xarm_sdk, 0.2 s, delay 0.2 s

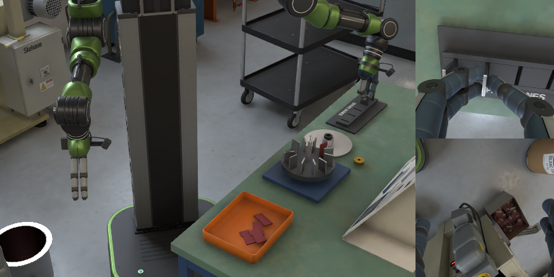R 397 -282 73, 27 -5 -96, 96 -9 27, 126, tips 0 -75 146, 12 74 147, -12 74 147. L 79 684 56, -6 7 -100, 63 -77 -9, 1, tips 0 10 146, 12 -9 147, -12 -8 147. Base. Camera 1739 -213 1084, -82 17 -55, 21 98 0
right.set_servo_cartesian([397.3, -281.7, 73.5, 164.3, 1.4, 84.5])
right.set_gripper_position(850)
right.move_thumb(0.0, -74.9, 145.6)
right.move_index(11.5, 73.7, 146.7)
right.move_middle(-11.5, 73.7, 146.7)
left.set_servo_cartesian([78.8, 684.0, 56.2, -174.7, 0.2, 39.0])
left.set_gripper_position(7)
left.move_thumb(0.0, 9.7, 146.2)
left.move_index(11.5, -8.6, 147.3)
left.move_middle(-11.5, -8.4, 147.3)
base.move(0.0, 0.0, 0.0)

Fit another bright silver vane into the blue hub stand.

right.set_servo_cartesian([397.3, -281.6, 73.6, 164.3, 1.3, 84.5])
right.move_index(11.5, 73.6, 146.8)
right.move_middle(-11.5, 73.6, 146.8)
left.set_servo_cartesian([80.1, 682.9, 74.7, -174.8, 0.2, 39.1])
left.set_gripper_position(0)
left.move_thumb(0.0, -6.6, 137.1)
left.move_index(11.5, 3.4, 141.4)
left.move_middle(-11.5, 3.5, 141.4)
base.move(0.1, -0.1, 0.0)
